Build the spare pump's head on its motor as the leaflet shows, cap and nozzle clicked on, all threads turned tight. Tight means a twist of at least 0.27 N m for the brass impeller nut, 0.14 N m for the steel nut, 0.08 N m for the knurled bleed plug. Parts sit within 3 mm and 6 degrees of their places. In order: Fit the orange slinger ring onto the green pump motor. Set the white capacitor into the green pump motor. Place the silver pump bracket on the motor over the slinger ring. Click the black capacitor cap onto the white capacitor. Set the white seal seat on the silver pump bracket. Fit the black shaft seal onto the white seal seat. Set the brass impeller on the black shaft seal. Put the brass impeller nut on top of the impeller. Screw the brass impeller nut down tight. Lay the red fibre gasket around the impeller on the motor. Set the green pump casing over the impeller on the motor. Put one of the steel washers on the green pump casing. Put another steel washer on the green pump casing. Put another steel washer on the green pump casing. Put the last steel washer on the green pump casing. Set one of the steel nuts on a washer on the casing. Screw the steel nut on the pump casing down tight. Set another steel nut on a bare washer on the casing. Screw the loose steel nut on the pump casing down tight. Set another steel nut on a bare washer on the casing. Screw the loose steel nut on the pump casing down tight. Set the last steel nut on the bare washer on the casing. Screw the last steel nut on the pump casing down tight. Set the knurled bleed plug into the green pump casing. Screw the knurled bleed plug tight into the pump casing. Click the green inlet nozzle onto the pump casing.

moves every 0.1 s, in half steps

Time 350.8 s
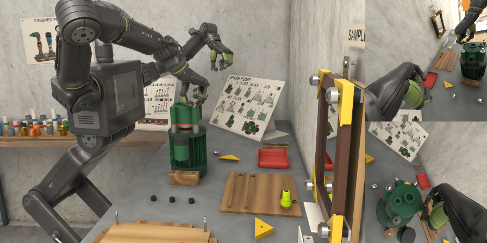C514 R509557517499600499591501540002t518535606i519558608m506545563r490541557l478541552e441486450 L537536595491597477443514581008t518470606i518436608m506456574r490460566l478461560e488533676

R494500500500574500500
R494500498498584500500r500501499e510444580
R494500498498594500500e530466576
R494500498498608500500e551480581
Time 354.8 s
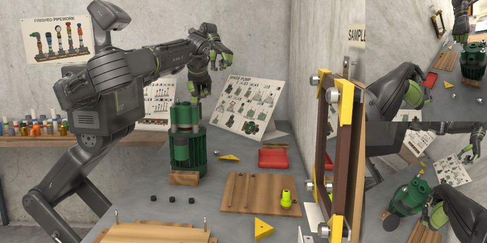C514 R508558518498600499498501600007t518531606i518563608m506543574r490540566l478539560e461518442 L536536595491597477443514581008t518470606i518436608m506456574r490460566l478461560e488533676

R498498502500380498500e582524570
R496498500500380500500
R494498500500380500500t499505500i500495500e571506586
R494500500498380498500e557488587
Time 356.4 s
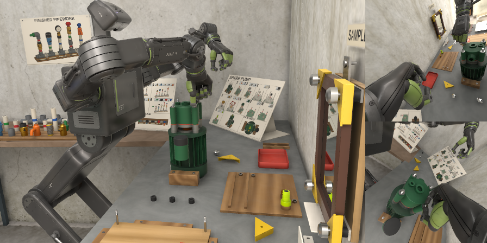C514 R509558518499600498532502595001t518535605i518559608m506543567r490540560l479540554e452509440 L536536595491597477443514581008t518470606i518436608m506456574r490460566l478461560e488533676

R496498496502570500500m500500497r500501497l500501498
R496500498500562500500
R496500498500560498500e467434526
R496500498500560498500i502491495m500501499r499501499l500501499
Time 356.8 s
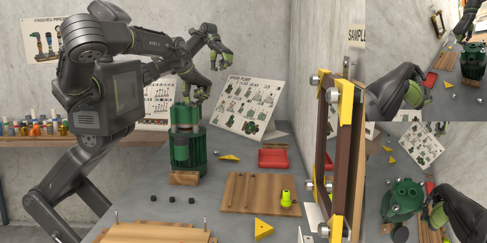C514 R509558517499600499573501568001t518535605i518558608m506543564r490541557l479541552e444496443 L537536595491597477443514581008t518470606i518436608m506456574r490460566l478461560e488533676

R494500498500560500500
R494500498500560500500
R494500498498562500500m500501499r500502499l500501499
R494500500498574500500e494428582
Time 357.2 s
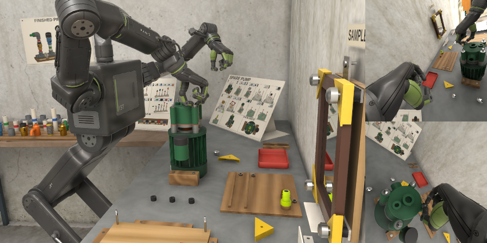C514 R508557517499600500596501529002t518535606i519559608m506544563r490542556l478542551e440482453 L537536595491597477443514581008t518470606i518436608m506456574r490460566l478461560e488533676

R494500498498584500500e510444582
R494500500500596500500e534470570
R494500500500608500500
R496500500500618500500e563488591
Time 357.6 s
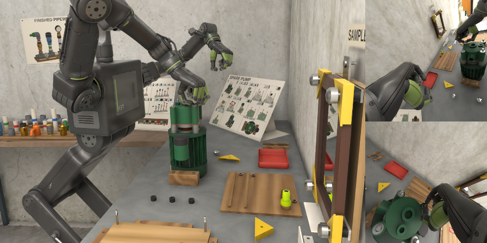C514 R508557517499600500596501471002t518535606i519559608m506545563r490543556l478542551e445473470 L536536595491597477443514581008t518470606i518436608m506456574r490460566l478461560e488533676

R496500500498622500500e578510580
R496500500498598500500e571526550
R496500500498550500500
R498500500500516502500
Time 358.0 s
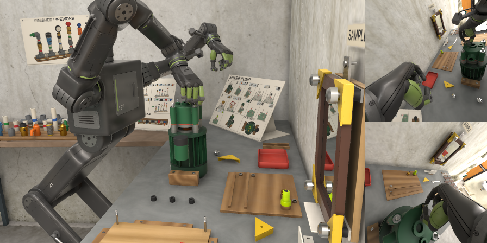C514 R507557517500600499548499412002t518535606i519558608m506545563r490543556l478542551e458476481 L537537595491597477443514581008t518470606i518436608m506456574r490460566l478461560e488533676

hold
hold
R498500500500548500500
R496500500500590500500t500504498i501493496
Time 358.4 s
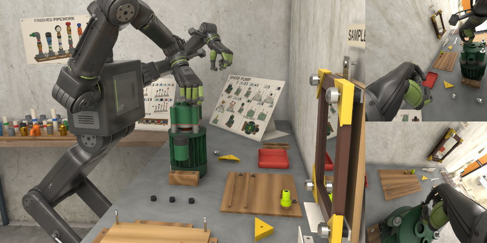C514 R507557517499600500535500406002t518534606i519558608m506545563r490543556l478542551e459476484 L536536595491597477443514581008t518470606i518436608m506456574r490460566l478461560e488533676

R498500502498568500500t500502499i500498499
R498500500500524500500t500499500i500501500
Rt500496500i500503500
Rt500496501i500504500
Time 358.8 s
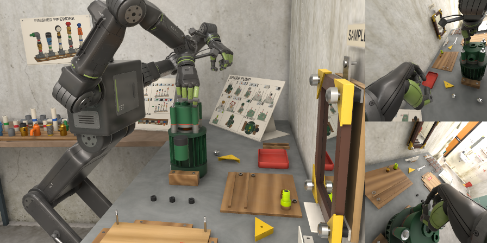C514 R507557517499600499505499400004t518534605i519559608m506545563r490543556l478542551e463477489 L536536595491597477443514581008t518470606i518436608m506456574r490460566l478461560e488533676

Rt500497500i500503500
Rt500500501i500502500m500499504r500498504l501498502
R498498498500492500500m500499506r500499503l500499502
R500498496500450500500r500498507l500499504
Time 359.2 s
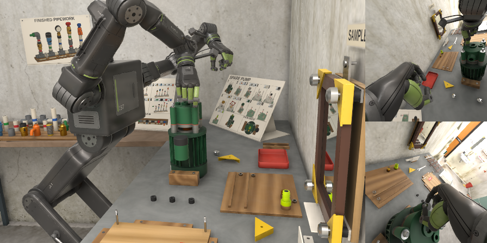C514 R507557518499600499508499400007t518531606i518563608m506544566r490542558l478541552e462477489 L536536595491597477443514581008t518470606i518436608m506456574r490460566l478461560e488533676

R500498496500406500500m500500506r500500504l500499503
R498498496500386500500i499500500m500500506r500500504l501498504e461500414
R498500496502380500500t499499500r500499504l501499505
R500498498502380500500l501499504e460532386
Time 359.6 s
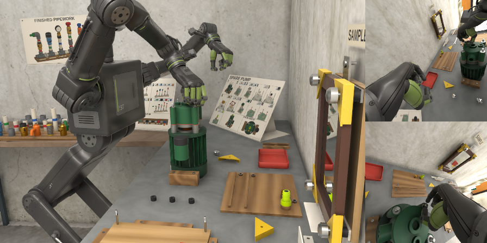C514 R508557517499600499575501434006t518532607i518563608m506544573r490541564l479539557e455479471 L536536595491597477443514581008t518470606i518436608m506456574r490460566l478461560e488533676

R502498498500382498500r500500502l500500502
R502498500500388498500r500500501l500500501
R500500498502398500500e469568410
R500498498502410500500
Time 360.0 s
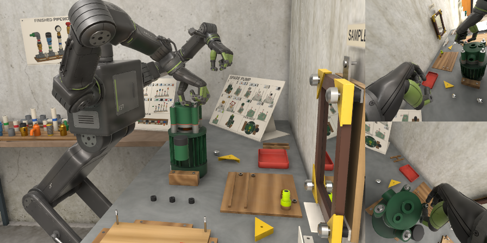C514 R508558517498600499599502511007t518531607i518563608m506544574r490540566l479539559e448491449 L536536595491597477443514581008t518470606i518436608m506456574r490460566l478461560e488533676

R500498498502428498500
R500498500500436498500
R500498500500440500500
R502498498500440500500
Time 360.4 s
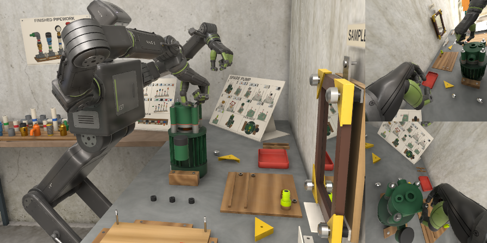C514 R508558517499600499582502558007t518531607i518563608m506544574r490540566l479539560e447502440 L536536595491597477443514581008t518470606i518436608m506456574r490460566l478461560e488533676

R500500498500440500500e515544485
R500500498500440500500
R498498500500440500500
R498500500500428500500
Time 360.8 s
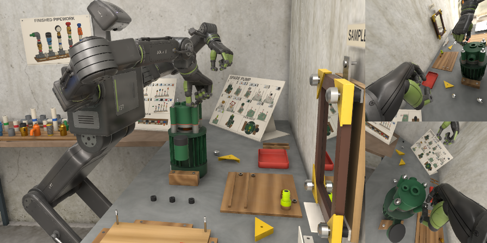C514 R508558518499600499549502587007t518531607i518563608m506544574r490540566l479539560e451511438 L536536595491597477443514581008t518470606i518436608m506456574r490460566l478461560e488533676

R498500500500408500500e555546519
R498500500500394500500
R498498502500384498500e579534554
R498500502500380498500
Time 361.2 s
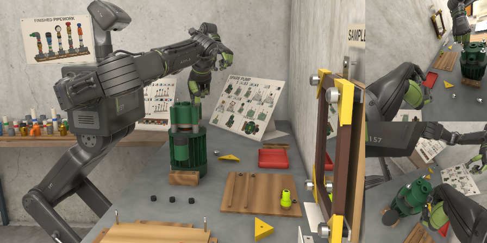C514 R508558518499600499477501597007t518531607i518563608m506544574r490540566l479539560e465521445 L537536595491597477443514581008t518470606i518436608m506456574r490460566l478461560e488533676

R496498502500378500500e579514582
R494500500500380500500t500505500i501494500
R494498500500382500500e557494585
R496500498498398498500e538470574
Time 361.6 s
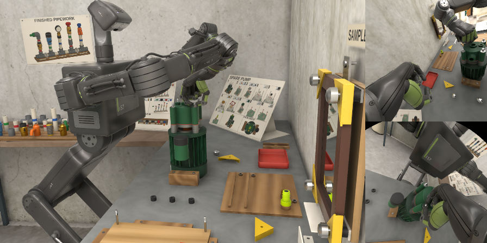C514 R508558519499600500410499543003t518534607i518559609m506544574r490540566l479539560e480523462 L537536595491597477443514581008t518470606i518436608m506456574r490460566l478461560e488533676

R496498498498442498500t500498500i500499499
R498498496498496498500t500501498i501496497r500500499l500500499
R500500496498558500500t500504497i501493496m500500497r500500497l500500497e478494465
R500500496498600500500t500507496i501492495l501500497
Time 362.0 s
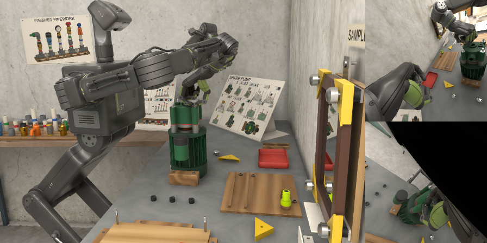C514 R508557519499600500404499527002t518534606i519558608m506544574r490540566l479539559e480520464 L536536595491597477443514581008t518470606i518436608m506456574r490460566l478461560e488533676

R502498496498620500500t501506497i501492496m500500497r500500497e439486419
R502498496500622498500t501507497m500500497r500500497l501501498
R500498494500622498500i502491496m500500497l501500498e418478420
R500498494500622500500m500500497r500500497l500500498
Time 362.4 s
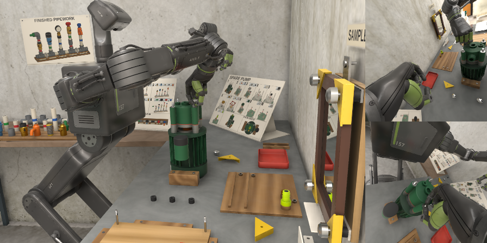C514 R508558518499600498457501590002t517534606i518558608m507544570r490540562l479540556e466516447 L536536595491597477443514581008t518470606i518436608m506456574r490460566l478461560e488533676

R498500494502618500500m500500497r500500497l500500498e413454449
R498500494502610498500
R496500496502592498500m500500497r500501497l500501498
R496500496502572498500
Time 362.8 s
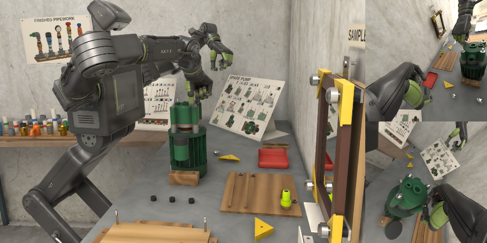C514 R509558518499600499544502590002t517534606i519558608m507544566r490540559l479540553e450506440 L536536595491597477443514581008t518470606i518436608m506456574r490460566l478461560e488533676

R496500496500564500500e461440514
R494500498500560500500i501491495m500501498r500501499l500501499
R494500498500560500500
R494500498500560500500e476428543
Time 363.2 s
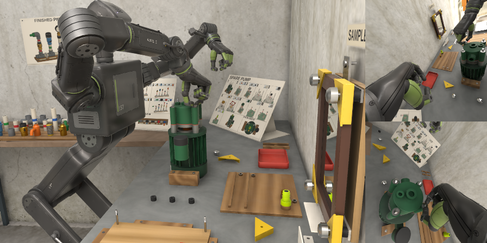C514 R509558517499600499576502565002t517534606i519558608m507545564r490541557l478541552e443493445 L537536595491597477443514581008t518470606i518436608m506456574r490460566l478461560e488533676

R494500498500560500500r499501499l500501499
R494500498500562500500
R494500498500572500500
R494500498500584500500e506442582
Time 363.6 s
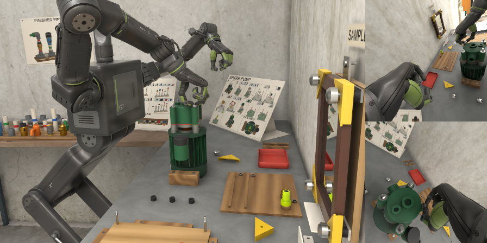C514 R509557517499600500598502517002t517534606i519558608m507545563r490542556l478542551e441479457 L537536595491597477443514581008t518470606i518436608m506456574r490460566l478461560e488533676

R494500498498596500500e525458583
R494500498498606500500e541470590
R494500500500616498500e563488587
R494500500500620498500e580514572
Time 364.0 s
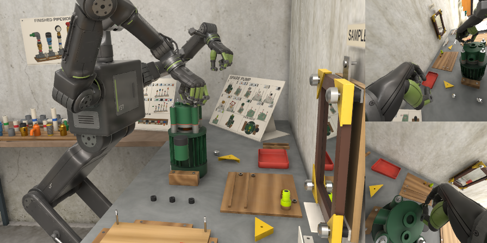C514 R508557517499600500582501443002t517534606i519558609m507545563r490542556l478542551e449473474 L536536595491597477443514581008t518470606i518436608m506456574r490460566l478461560e488533676

R494500500498602500500
R496500500498558500500
hold
Rt502506498r500501500
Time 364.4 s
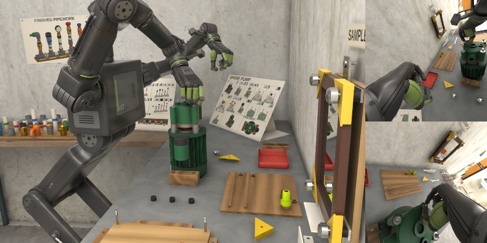C514 R507557517499600499547499412002t517534606i519558609m507545563r490542556l478542551e457475483 L537537595491597477443514581008t518470606i518436608m506456574r490460566l478461560e488533676

hold
R498498500500518500500
R498500500500564500500
R498500502500584500500t500504499i501495497
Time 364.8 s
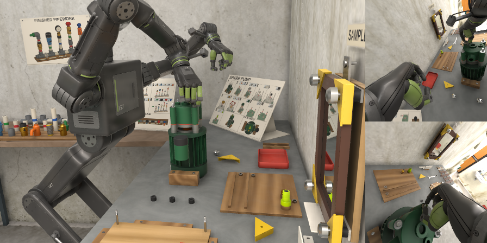C514 R507557517499600499528499404002t518534606i519557608m507545563r490543556l478542551e459475487 L536536595491597477443514581008t518470606i518436608m506456574r490460566l478461560e488533676

R498500502500552500500t500501500i500499500
Rt500498500i500502500
Rt501495501i500504500
hold
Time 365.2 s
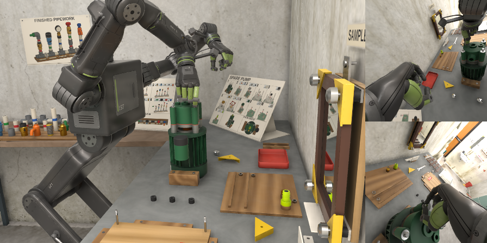C514 R507557518499600499505499400004t518533606i519560609m507545563r490543556l478542551e462476491 L536536595491597477443514581008t518470606i518436608m506456574r490460566l478461560e488533676

Rt500498500
Ri499502499m500499505r500498503l501498502
R498498496500482500500m500499506r500499503l500499503
R500498496500436500500m500500506r500498507l500499504
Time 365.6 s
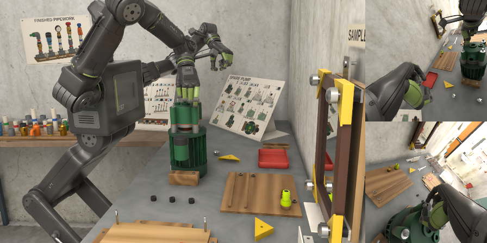C514 R507557518499600499511499401008t518531606i518563608m507544567r490542558l478541553e461476490 L536536595491597477443514581008t518470606i518436608m506456574r490460566l478461560e488533676

R500498496500398500500m500500506r500500504l500499503
R498498496502384500500t499500500m500500505r500499505l501498505e461504406
R498500496502380500500r500499504l501499504
R500498498500380498500m500500502r500499503e459538382
